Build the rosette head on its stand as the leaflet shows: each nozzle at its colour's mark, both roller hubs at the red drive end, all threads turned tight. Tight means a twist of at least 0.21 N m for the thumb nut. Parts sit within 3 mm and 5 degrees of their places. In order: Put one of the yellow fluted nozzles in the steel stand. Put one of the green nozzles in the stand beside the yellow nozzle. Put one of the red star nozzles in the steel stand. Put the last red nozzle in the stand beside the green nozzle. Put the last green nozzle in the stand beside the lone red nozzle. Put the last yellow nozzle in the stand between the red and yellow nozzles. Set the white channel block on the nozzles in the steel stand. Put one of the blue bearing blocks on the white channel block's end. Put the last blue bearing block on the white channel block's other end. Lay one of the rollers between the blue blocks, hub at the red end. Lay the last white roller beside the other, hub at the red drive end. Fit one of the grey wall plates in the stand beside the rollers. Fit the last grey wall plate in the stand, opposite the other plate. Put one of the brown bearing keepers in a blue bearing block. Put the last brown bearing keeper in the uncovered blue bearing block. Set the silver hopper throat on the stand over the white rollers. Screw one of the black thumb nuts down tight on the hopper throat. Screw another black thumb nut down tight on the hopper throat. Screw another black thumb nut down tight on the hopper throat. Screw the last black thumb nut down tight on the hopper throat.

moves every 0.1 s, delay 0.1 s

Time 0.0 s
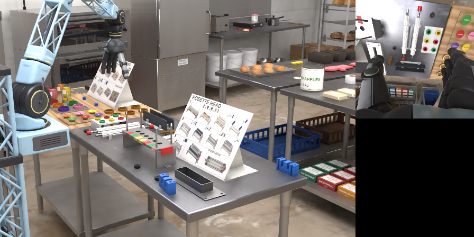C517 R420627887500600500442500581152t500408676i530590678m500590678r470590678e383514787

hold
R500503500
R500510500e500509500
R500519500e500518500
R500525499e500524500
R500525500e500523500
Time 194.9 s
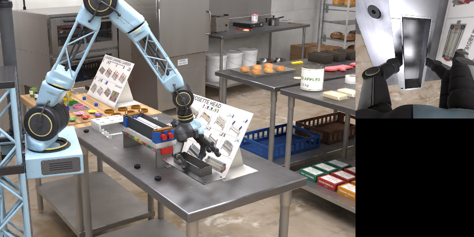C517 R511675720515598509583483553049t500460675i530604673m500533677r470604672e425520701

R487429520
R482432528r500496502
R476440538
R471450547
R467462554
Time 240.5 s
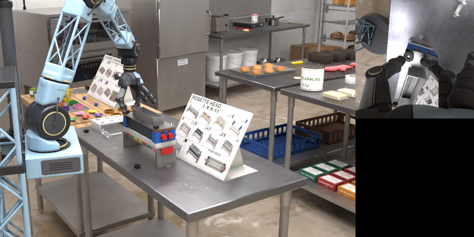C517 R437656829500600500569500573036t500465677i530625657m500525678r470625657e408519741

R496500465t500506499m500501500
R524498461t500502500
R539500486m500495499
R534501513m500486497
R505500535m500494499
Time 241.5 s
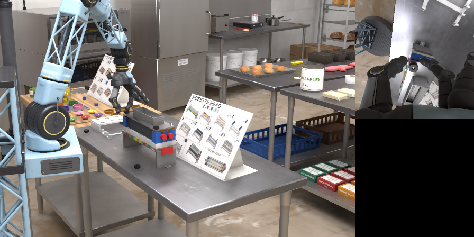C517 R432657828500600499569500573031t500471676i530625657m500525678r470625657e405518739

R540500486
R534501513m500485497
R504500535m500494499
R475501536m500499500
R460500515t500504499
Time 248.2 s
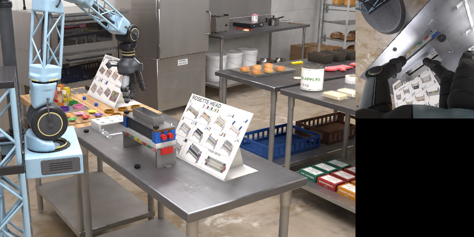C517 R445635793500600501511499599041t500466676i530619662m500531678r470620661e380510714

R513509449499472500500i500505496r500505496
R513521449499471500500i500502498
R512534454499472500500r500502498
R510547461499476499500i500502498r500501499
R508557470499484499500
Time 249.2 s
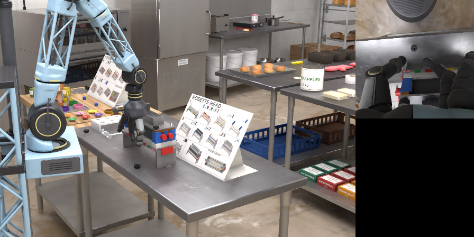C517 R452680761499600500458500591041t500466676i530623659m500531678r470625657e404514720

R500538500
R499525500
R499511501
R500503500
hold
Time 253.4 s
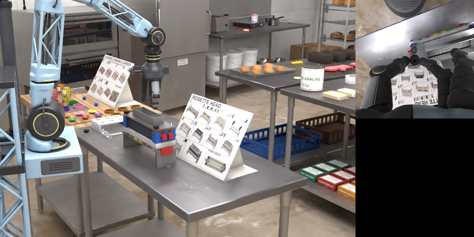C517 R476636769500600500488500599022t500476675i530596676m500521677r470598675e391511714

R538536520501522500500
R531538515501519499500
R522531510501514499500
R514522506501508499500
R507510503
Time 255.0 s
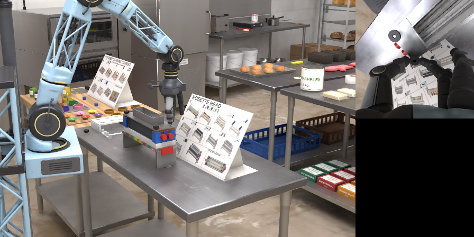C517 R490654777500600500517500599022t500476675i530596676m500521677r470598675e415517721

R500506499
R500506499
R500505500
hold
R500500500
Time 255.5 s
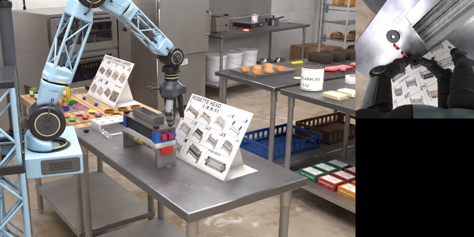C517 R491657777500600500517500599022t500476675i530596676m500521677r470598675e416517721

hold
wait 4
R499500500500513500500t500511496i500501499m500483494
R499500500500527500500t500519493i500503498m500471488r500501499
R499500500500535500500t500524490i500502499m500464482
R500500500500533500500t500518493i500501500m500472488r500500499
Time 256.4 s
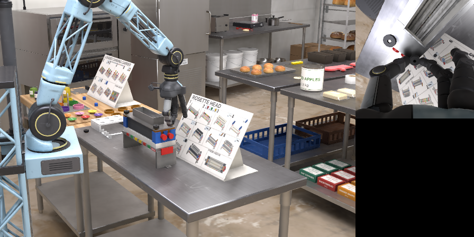C517 R491657777500600500545500589020t500477675i530597675m500520677r470598675e415517723

R499500500500522500500t500506498i500499501m500491497r500500501
R498500501t500499500i500498501m500501500r500500501
R492500505t500498500m500501500
R486501508m500501500
R481501502t500498500r500499500
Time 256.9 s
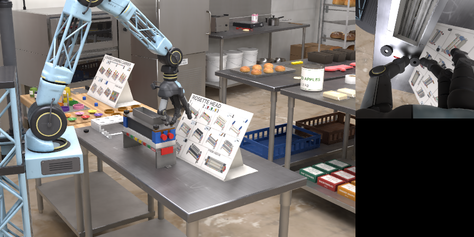C517 R488657778500600500562500579024t500475675i530596676m500523678r470599676e413517724

R484500491t500499500i500507497m500502500r500506496
R506499477t500498500i500517490r500512493
R530499473i500517490m500502500r500515491
R543501490i500514491r500514491
R534502514m500487497
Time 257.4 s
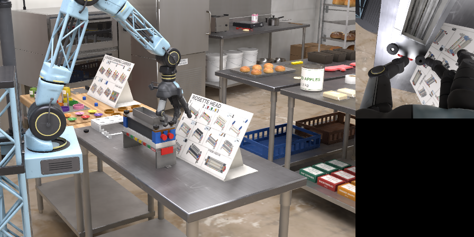C517 R493657771500600501561499579033t500473675i530613667m500529678r470612667e415517722

R501500536i500506495m500495499r500507494
R472500535499500500500t500500501i500507495m500499500r500506495
R458499510t500504500i500506495r500506495
R467501488t500511499
R499501467t500506499i500502498r500502498
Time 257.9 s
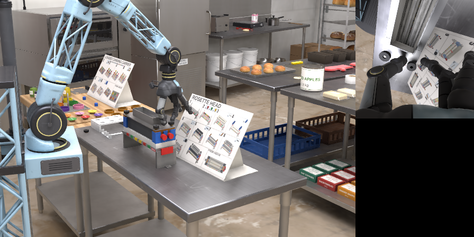C517 R485657779500600499561500579031t500471676i530621660m500525678r470622659e412516724

R528499465t500502499i500503498r500501498
R542500490r500502498
R533501515t500499500m500487498r500505496
R501500535m500495499r500505496
R472500534m500499500r500504496
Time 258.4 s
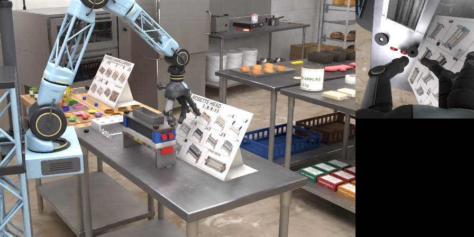C517 R497657776499600500561500579029t500473676i530624657m500526678r470623659e418519724

R458500511r500501499
R468501487t500511498r500501499
R499501465t500506499i500500499r500503497
R528499464t500502500r500503497
R541500490i500501499
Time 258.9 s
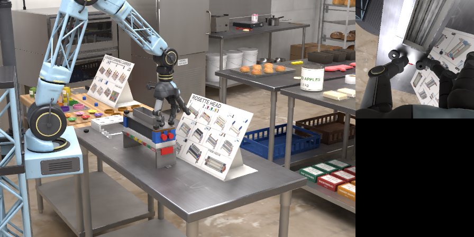C517 R489657773500600500561499580041t500473676i530623658m500537680r470623659e412516722

R532502516m500486497
R501500535m500495499
R472500534m500499500
R459499511t500504499
R467500487t500511497
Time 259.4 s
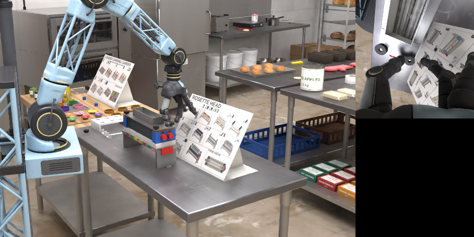C517 R488657781500600500561500579034t500468677i530625657m500525678r470622659e415518725

R499501466t500506498
R528499464t500502500
R541501490
R532502515m500487497
R500500535
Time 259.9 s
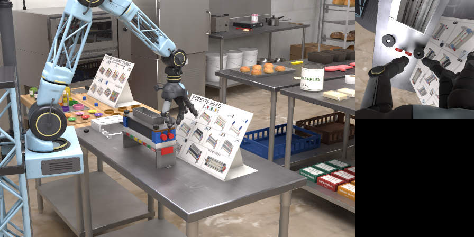C517 R496657774499600500561500579030t500473676i530625657m500527678r470622659e418519724

R472500534m500499500
R459499511
R468500487t500510497
R499500466t500505498
R526499463t500502499
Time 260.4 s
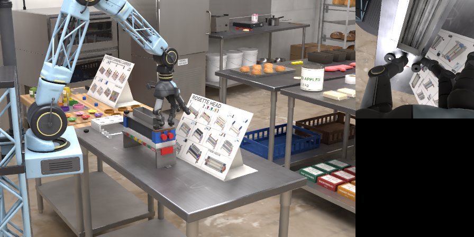C517 R485657775500600500561500579035t500472676i530625657m500531679r470622659e411516723

R534501484
R522502501t500499501m500486497
R508499511
Rm500498499
hold
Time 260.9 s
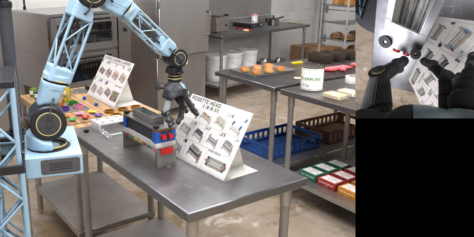C517 R494657774500600500561500579029t500472676i530625657m500524678r470622659e417518723

Rm500501500
hold
R504500504
R511500510
R503500519
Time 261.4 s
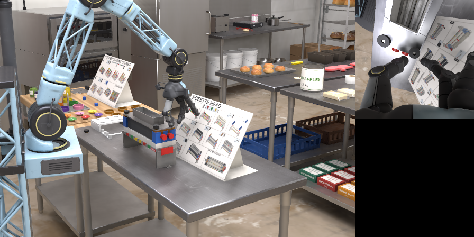C517 R496657775500600500561500579030t500472676i530625657m500525678r470622659e418519724

R480501529
R462500519
R458500500t500509498
R482501474t500510497
R516499460t500504499
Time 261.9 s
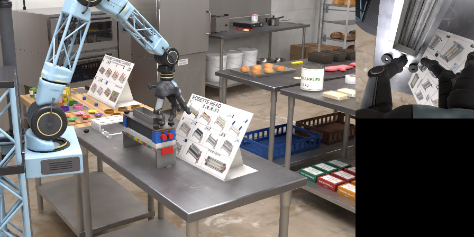C517 R484657777500600500561500579030t500472676i530625657m500525678r470622659e411516724

R536500477t500501500
R541502503m500489498
R517501527m500490498
R484499538m500497500
R463499522500500499500m500499500
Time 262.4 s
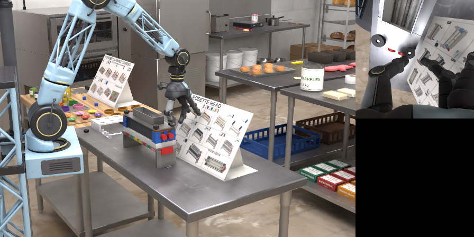C517 R495657778499600499561501579037t500464678i530625657m500525678r470622659e418519726

R459500499t500509498m500501500
R483501474t500509498m500501500
R516500461t500503499
R536499477
R540501503m500488498
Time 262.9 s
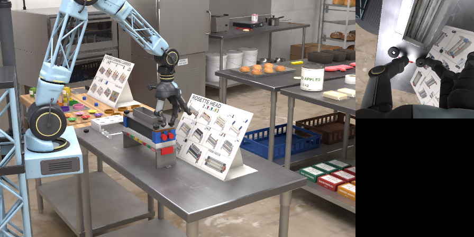C517 R491657772500600501561499579037t500473676i530625657m500533679r470622659e414517722

R517500528t500499500m500490498
R484500539m500497499
R463500522
R459501499t500509498m500501500
R483502474t500509499
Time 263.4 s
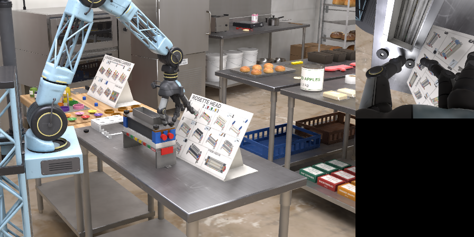C517 R486657781500600500561500579032t500469676i530625657m500525677r470622659e413517725

R516500461t500504500
R536499477t500501500
R540501503m500488498
R517500527m500490498
R484500539m500497500
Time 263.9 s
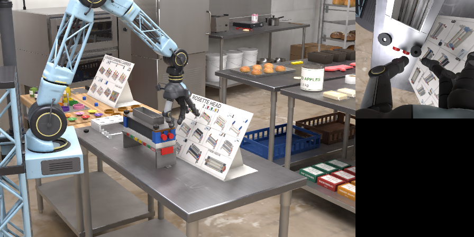C517 R497657776499600501561500579029t500472676i530625657m500525678r470622659e419519725

R463500523m500500501
R459500499t500509498m500501500
R483501473t500509498m500501500
R516499460t500503500
R536499478t500501500
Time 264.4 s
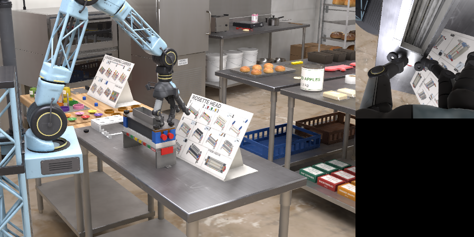C517 R486657774501600501560499580040t500473676i530625657m500536680r470622659e411516723

R541501503m500488497
R518501526m500489498
R485500538m500497499
R467500526
R465501512m500501501
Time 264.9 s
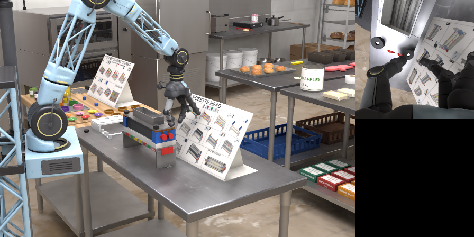C517 R492657779499600500561501579036t500464677i530625657m500524677r470622659e417518726

R484502497501494499500t500510498
R507501483501481500500t500504499
R514500483500470501500
R509500493500466500500
R503501499500472500500t500503500m500496499r500503497
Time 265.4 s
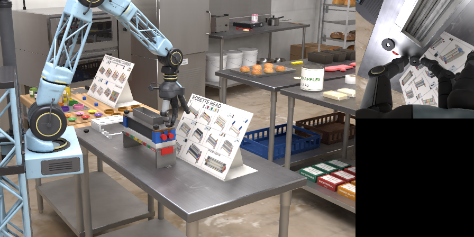C517 R490658777500600500529500596029t500473676i530625657m500525679r470622659e416518723

R500501499t500499500m500494499
R500501500500496500500t500499500
Rt500504499i500499501m500493498r500502498
Rt500515495i500494505m500480492r500499500
Rt500524491i500493506m500467484r500496503
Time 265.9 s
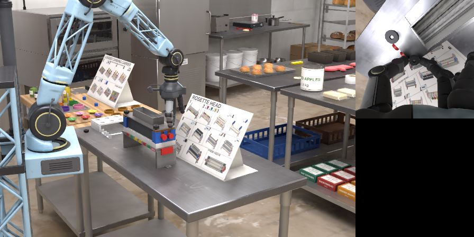C517 R491658777500600501517499599023t500475675i530623658m500521678r470620661e416518722

Rt500525489i500493506m500462480r500494505
R500500499500501500500t500525490i500492506r500494504
R499500499499507500500i500492506r500496503
R499499499499514500500t500524490i500492506r500496503
R499499500499517500500i500492505m500462480r500494504
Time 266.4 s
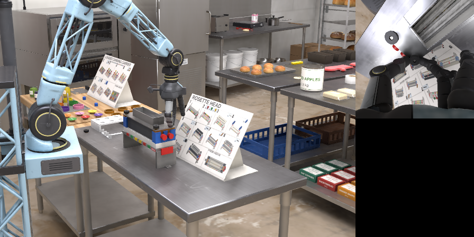C517 R491658777500600500525500597021t500476675i530612667m500521677r470611668e416518723

R499499500500518500500i500492505r500497502
R499500500500518500500i500493504
R499500500500519500500i500492504r500499500
R498499500500518501500
R498499501500518501500i500494503m500463481r500497501
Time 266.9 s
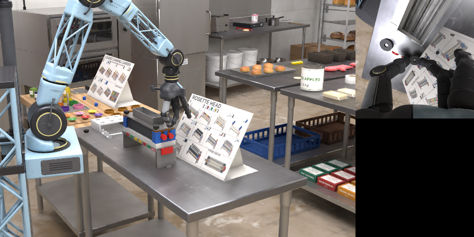C517 R491658776500600500553500585019t500477675i530600674m500520677r470606671e416518724

R499499500500519500500i500494502r500495503
R499499500500519500500i500495502r500494503
R499500500500519500500r500494503
R500500500500518500500
R500499500500514500500r500496502
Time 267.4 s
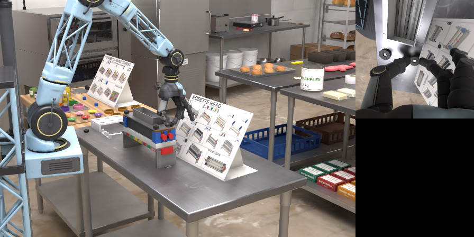C517 R490658777499600500576500565019t500477675i530594676m500520677r470599675e415518726

R500500500500496500500
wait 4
Rt500515494m500475489r500499500
R500501499t500504499m500494498r500499500
Rt500499500m500500501r500501500
R500498500m500499500r500501500
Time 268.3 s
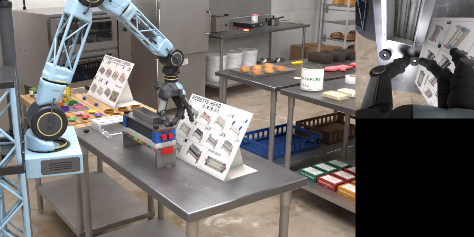C517 R490658777500600500574500568021t500476675i530594676m500521677r470595676e415518725

R500490500m500499500
R499480501t500500499m500499499
R494467505t500497500m500502499
R487461511t500492500i500513494m500508500r500511494
R475463524t500492501i500517491m500510501r500520488
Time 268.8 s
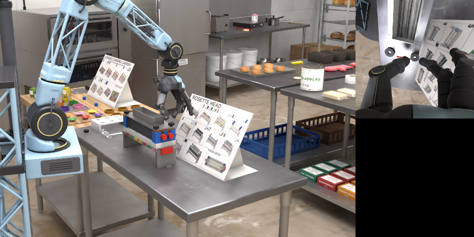C517 R488646779500600500574500567026t500473675i530596675m500523677r470598675e408515723

R463473535t500493501i500520488r500520487
R455486544i500516489r500517488
R451495548i500514490m500502500r500511491
R449503549i500510492
R449507549500499501500r500503497
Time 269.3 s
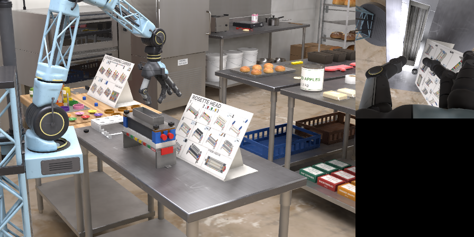C517 R467639800500600500574500567040t500467676i530623659m500531678r470621660e399513725

R449511548500495501500r500504496
R450514548501490501500i500504496
R450515548501485500500i500503497
R451516547501483500500r500503497
R451518547501481500500
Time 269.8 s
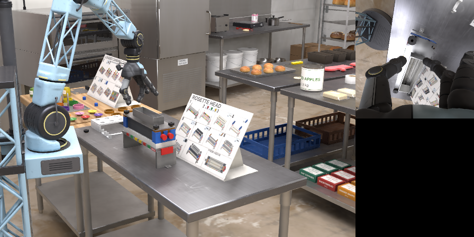C517 R442646825500600499561500580041t500467676i530620661m500531678r470621660e401516736

R452519546501479501500
R452520546501478501500i500503497r500503497
R453521545501477500500
R453523544501476500500r500503497
R453523544501476500500i500503497r500503497
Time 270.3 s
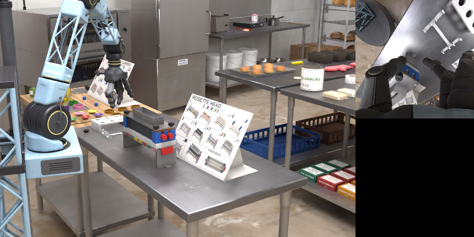C517 R418657848500600499526501597041t500467676i530618663m500531678r470619662e406523753

R454525544501476500500i500503497r500503497
R454526544501477500500i500503497r500506494
R455528543501477500500i500504497
R456529542501478500500
R456532542501479500500
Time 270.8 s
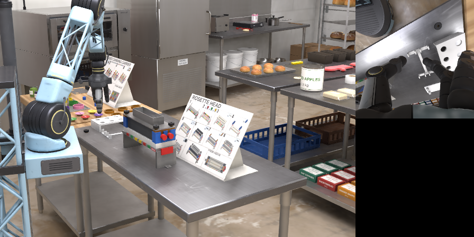C517 R398669868500600499489501599041t500467676i530617664m500531678r470618662e407533771

R458535540501481500500i500505496
R464538535501483500500i500505496
R471538528501486500500i500504496
R482532518501491501500
R491524509502495500500i500503497
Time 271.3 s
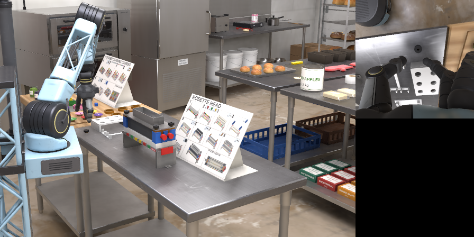C517 R378688887500600498459501591041t500467676i530621660m500531678r470619662e404553796

R499512502502497500500i500503497
R500504499
hold
hold
Ri500503497
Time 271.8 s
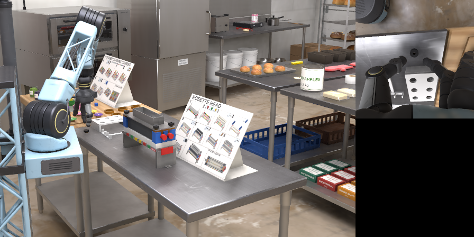C517 R378692887500600500457500590041t500467676i530621661m500531678r470619662e404554797

R500503499
R499509498
R498515497i500503497
R498520497
R499519498i500503497
R500515499i500506495
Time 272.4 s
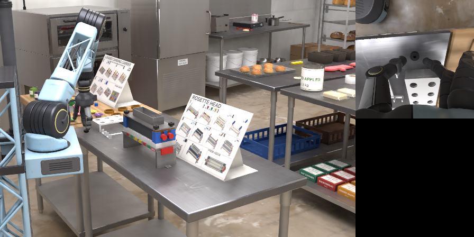C517 R377697886500600500457500590041t500467676i530619662m500531678r470619662e404556799

R500508500
hold
R500500500
hold
hold
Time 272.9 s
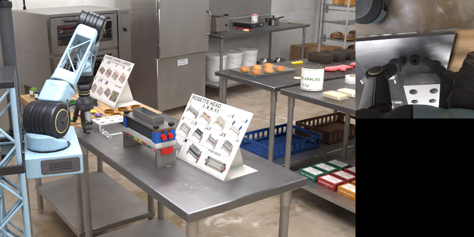C517 R377701886500600500457500590041t500467676i530624657m500531678r470619662e404558801

Rt500503500m500497500
Rt500506500m500493500
Rt500510500m500490500
Rt500511500m500489500
Rt500502500m500496499r500505495
Rt500499500m500499500r500506495
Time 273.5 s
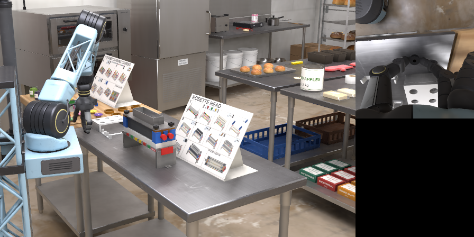C517 R377701886500600500457500590023t500475676i530624657m500522678r470619662e404558801

Rt500503499i500499500m500494498r500505496
Rt500508497i500496504m500489496r500501499
Rt500510497i500492506m500486495r500494505
Ri500492506r500492507
R500494500t500509497i500492506r500492506
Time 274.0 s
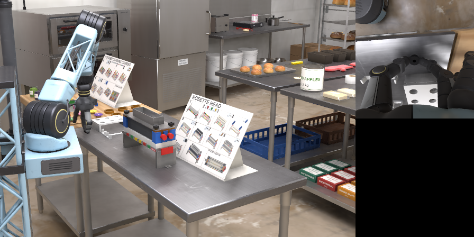C517 R377701886500600500457500590021t500476675i530619662m500520677r470619662e404558801

R500484499i500492506r500492506
R502469498i500492505r500493505
R506455495i500492505m500487495r500492505
R517447489i500492505r500496503
R531447479i500492505r500497502
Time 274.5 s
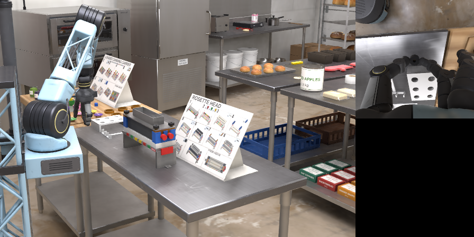C517 R380685885500600501457499590021t500476675i530606670m500520677r470607671e405549792

R544452471499502501500i500492505m500487496r500497501
R551457467499505501500i500493504r500500499
R554464465499512500500
R555469464499520500500
R554472463499528500500
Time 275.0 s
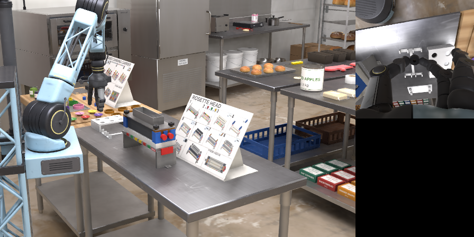C517 R404664868500600501471499596021t500476675i530597676m500520677r470601674e411533770

R554475464499532500500
R553477465499533500500
R553480466499534500500
R553482465499534500500
R553483464499534500500
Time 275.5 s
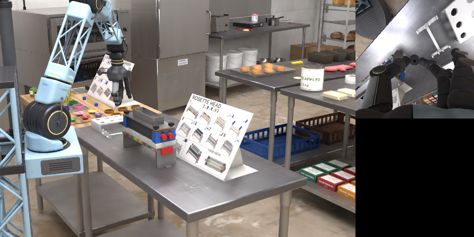C517 R430653850500600501528499596021t500476675i530597676m500520677r470601674e409524753

R553486465499531500500
R551492466499527500500
R542499472499520500500
R528507481499513500500
R514509491500507500500
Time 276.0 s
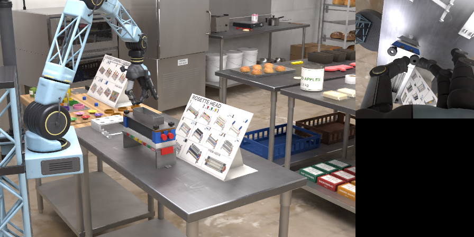C517 R451650836499600500564500577021t500476675i530597676m500520677r470601674e410521745

hold
R501501500500500499500
hold
hold
hold
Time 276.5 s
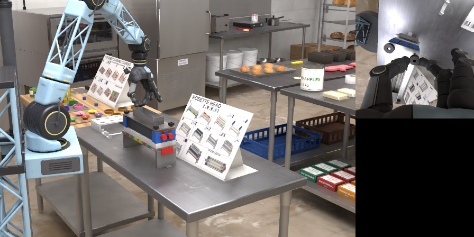C517 R454652834500600500567500574021t500476675i530597676m500520677r470601674e411521746

R499502500
R499504501
R500506501
R501506500
R500506499
R500506499
